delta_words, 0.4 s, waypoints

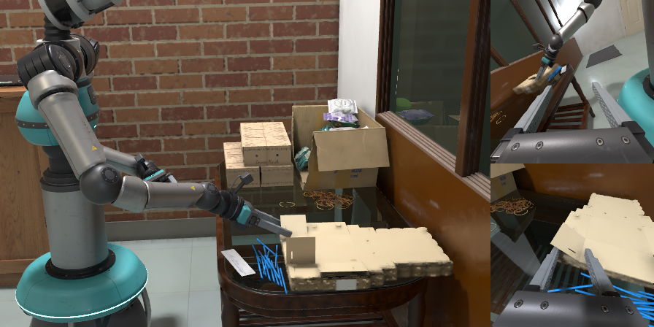R 83 602 1354, 84 49 22, 25 2 -97, 50. L -254 598 1596, 38 7 -92, -87 38 -33, 80. Camera 1144, -1 30 95, 100 2 0

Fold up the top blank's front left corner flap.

R right 4 down 1 near 14 cw 9 close 26 L right 0
